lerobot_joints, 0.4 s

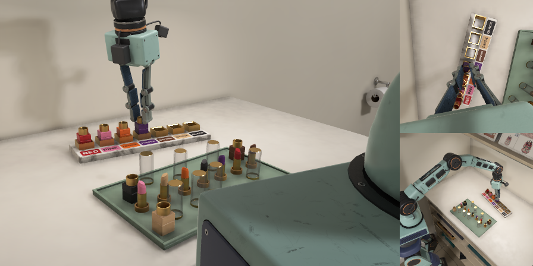R joints -13 63 -20 59 12 55 53, 709 3 74, 10 -13 -99, -81 -58 0, 19. Torso joints 404. Camera -92 263 328, 84 -43 -34, -44 -90 4
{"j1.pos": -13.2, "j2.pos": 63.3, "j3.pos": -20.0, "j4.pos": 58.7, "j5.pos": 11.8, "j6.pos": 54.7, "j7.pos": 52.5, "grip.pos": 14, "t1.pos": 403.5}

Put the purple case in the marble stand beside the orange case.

{"j1.pos": -13.1, "j2.pos": 63.8, "j3.pos": -19.9, "j4.pos": 58.8, "j5.pos": 11.9, "j6.pos": 54.0, "j7.pos": 52.5, "grip.pos": 12, "t1.pos": 403.6}
